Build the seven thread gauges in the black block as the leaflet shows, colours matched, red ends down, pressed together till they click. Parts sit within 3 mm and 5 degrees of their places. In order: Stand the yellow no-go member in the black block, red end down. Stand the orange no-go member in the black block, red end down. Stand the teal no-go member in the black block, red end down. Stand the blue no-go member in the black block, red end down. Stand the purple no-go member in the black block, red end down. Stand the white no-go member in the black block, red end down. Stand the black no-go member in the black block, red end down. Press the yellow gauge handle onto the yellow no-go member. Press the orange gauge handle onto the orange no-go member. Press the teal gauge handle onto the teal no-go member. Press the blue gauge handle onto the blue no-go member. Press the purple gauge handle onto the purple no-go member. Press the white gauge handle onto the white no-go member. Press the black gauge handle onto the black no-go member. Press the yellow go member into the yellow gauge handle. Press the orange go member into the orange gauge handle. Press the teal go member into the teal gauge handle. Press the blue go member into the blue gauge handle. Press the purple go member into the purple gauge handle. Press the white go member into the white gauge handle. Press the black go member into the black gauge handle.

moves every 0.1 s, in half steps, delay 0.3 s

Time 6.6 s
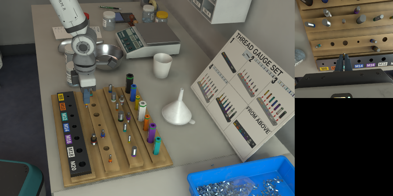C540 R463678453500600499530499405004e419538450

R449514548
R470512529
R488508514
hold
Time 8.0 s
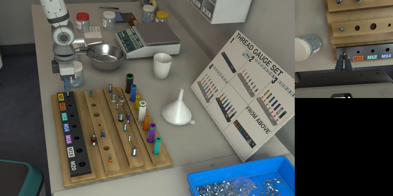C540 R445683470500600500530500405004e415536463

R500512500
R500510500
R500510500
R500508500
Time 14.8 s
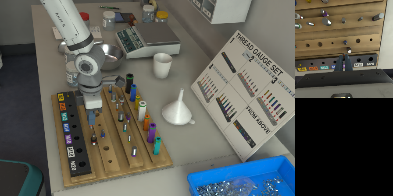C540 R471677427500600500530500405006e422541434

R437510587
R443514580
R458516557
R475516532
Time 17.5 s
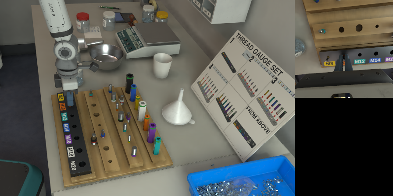C540 R450688457500600500530500405006e422540455

hold
hold
hold
hold
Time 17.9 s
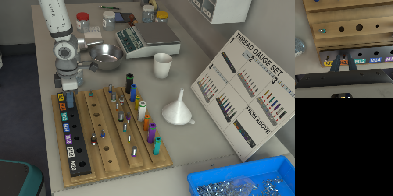C540 R449688457500600500530500405023e422540455

R500486500
R502470500
R507452507
R515444518
R535458543
R553484565
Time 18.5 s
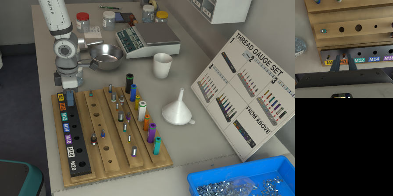C540 R450685457500600500530500405023e419538454

R560510576
R555524570
R538526549
R522524527
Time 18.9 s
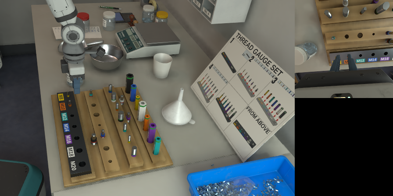C540 R456677465500600500530500405023e415535458

R510514511
hold
hold
hold
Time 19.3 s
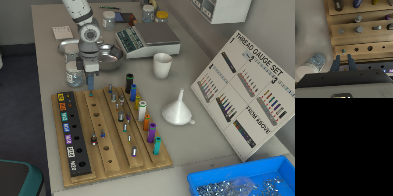C540 R465682476499600500530500405023e421542465

hold
R500504500
R500512500
R500522500
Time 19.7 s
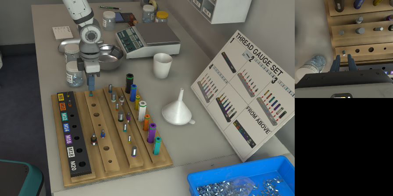C540 R465683476500600500530500405023e422543465

R500528500
R500524500
R500516500
R500508500
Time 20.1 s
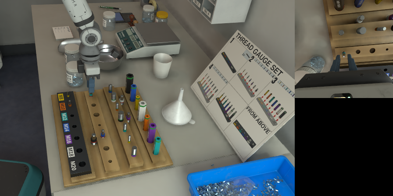C540 R465686476499600500530500405023e423544466

hold
hold
R500500500500500500477
hold
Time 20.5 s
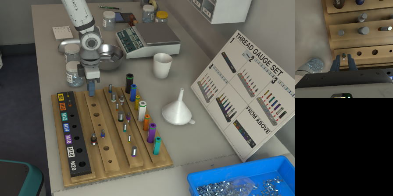C540 R466689476500600500530500405023e426547466

hold
hold
hold
hold
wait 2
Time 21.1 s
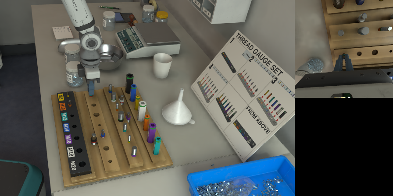C540 R466689476500600500530500405008e426547466

R500484500
R500468500
R498452498
R495446493
R489458467
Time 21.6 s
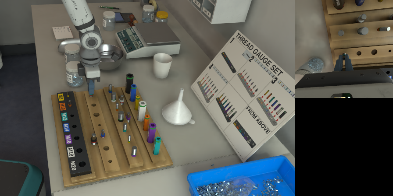C540 R466687477500600500530500405007e425546466

R478480439
R468496414
R464504400
R462510399
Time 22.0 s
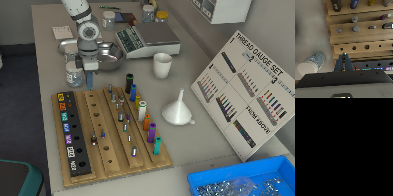C540 R464678472500600500530500405007e419539463

R465516406
R475516433
R486514460
R493510483
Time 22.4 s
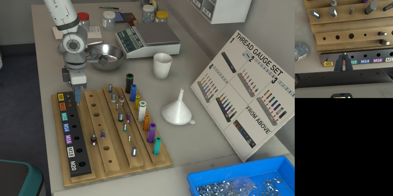C540 R456679452500600501530501405007e417536452

hold
hold
hold
R500500500
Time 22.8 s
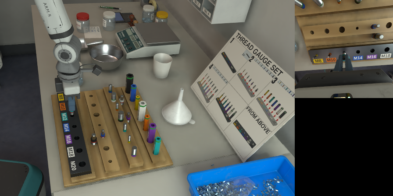C540 R454682444499600500530500405007e418537446

R500502500
R500506500
R500508500
R500510500
R500510500
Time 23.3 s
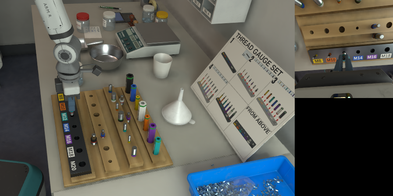C540 R453682444500600500530500405007e419537446

R500512500
R500512500
R500512500
R500510500500500498500
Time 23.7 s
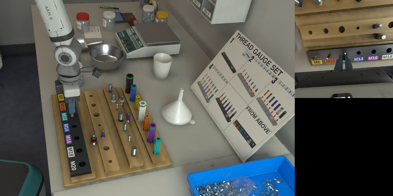C540 R454685444500600500530500405007e420539446

R500510500
hold
R500502500
hold
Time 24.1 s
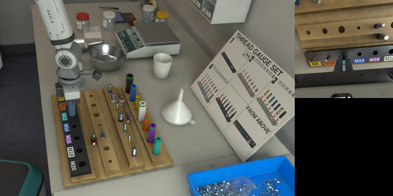C540 R454687444500600500530500405007e422541446

hold
R500502500500500500517
hold
hold
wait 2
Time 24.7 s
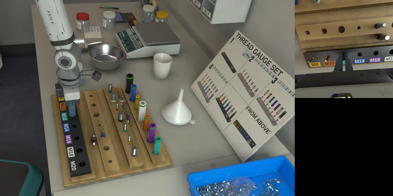C540 R454688444500600500530500405007e423541446

hold
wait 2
R500484498
R500470498
R502456498
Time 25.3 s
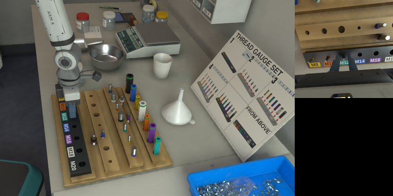C540 R454688444500600500530500405024e423541446

R507452495
R531466479
R557484463
R579500449
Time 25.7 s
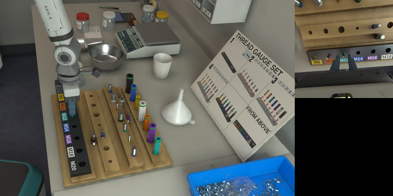C540 R454683444500600500530500405024e419538445

R588508442
R586514442
R579518447500500500500
R557518463
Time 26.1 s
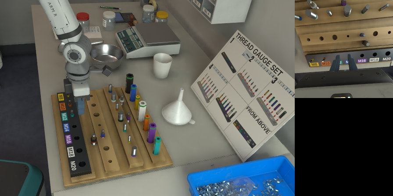C540 R464678437500600500530500405024e419538441

R533514479
R515508490
hold
R500500500
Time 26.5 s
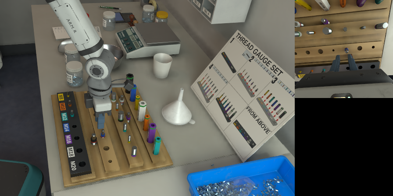C540 R480682426499600500530501405024e427547435

hold
hold
hold
R500506500
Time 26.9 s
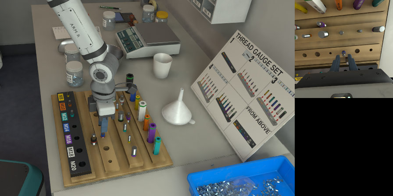C540 R482683425500600500530500405024e428548434

R500512500
R500522500
R500528500
R500526500
